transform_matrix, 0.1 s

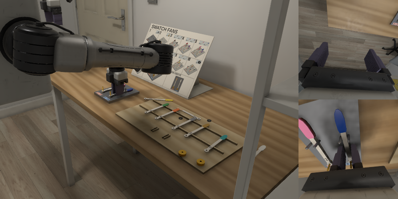R 444 71 33, 0 0 -100, 1 -100 0, 18. L 332 443 304, 0 0 -100, 0 -100 0, 94. Base. Camera -146 -890 538, 56 70 -44, 78 -63 0
right matrix: 1.000 0.010 -0.003 0.444 0.010 -1.000 -0.001 0.071 -0.003 0.001 -1.000 0.033; gripper: 0.018
left matrix: 1.000 0.001 0.000 0.332 0.001 -1.000 0.000 0.443 0.000 0.000 -1.000 0.304; gripper: 0.094
base: 0.000 0.000 0.000

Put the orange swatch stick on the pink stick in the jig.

right matrix: 1.000 0.010 -0.003 0.445 0.010 -1.000 -0.001 0.070 -0.003 0.001 -1.000 0.049
